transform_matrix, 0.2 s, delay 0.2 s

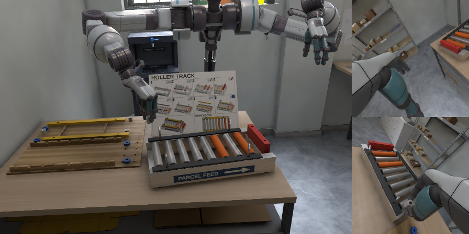R 743 -366 1029, 0 0 -100, 75 66 0, 4, tips 22 41 153, 24 75 154, 9 55 79. L 524 378 1180, 0 0 -100, -100 0 0, 119, tips 21 14 152, 30 -130 154, 6 -130 154. Base. Camera 1812 -272 1512, -91 1 -42, 4 100 -5
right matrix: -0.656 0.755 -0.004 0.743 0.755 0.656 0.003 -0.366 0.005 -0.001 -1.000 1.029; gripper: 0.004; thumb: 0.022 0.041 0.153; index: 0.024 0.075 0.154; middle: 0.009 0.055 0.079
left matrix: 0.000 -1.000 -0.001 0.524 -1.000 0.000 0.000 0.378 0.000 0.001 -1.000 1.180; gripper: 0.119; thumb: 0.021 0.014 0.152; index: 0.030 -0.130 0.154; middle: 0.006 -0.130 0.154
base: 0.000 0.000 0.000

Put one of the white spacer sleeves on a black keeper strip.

right matrix: -0.637 0.771 0.002 0.740 0.771 0.636 0.006 -0.326 0.003 0.006 -1.000 1.015; gripper: 0.000; thumb: 0.022 0.050 0.150; index: 0.026 0.067 0.152; middle: 0.009 0.056 0.078
left matrix: 0.000 -1.000 0.000 0.524 -1.000 0.000 0.000 0.378 0.000 0.000 -1.000 1.180
